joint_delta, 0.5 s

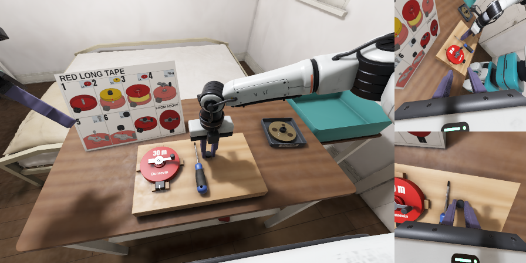R joints 94 23 -115 93 -88 66 -112, 458 -96 836, 0 0 -100, 2 -100 0, 24. L joints 81 57 -69 71 126 -102 -23, 469 273 1050, -23 -66 -71, -62 -46 63, 46. Torso joints 380. Base. Head -8 50. Camera 146 -11 1345, 64 -9 -77, -14 -99 0

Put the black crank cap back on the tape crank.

R549511520523540537497476 L498500500500500501499500 T501 B500500500
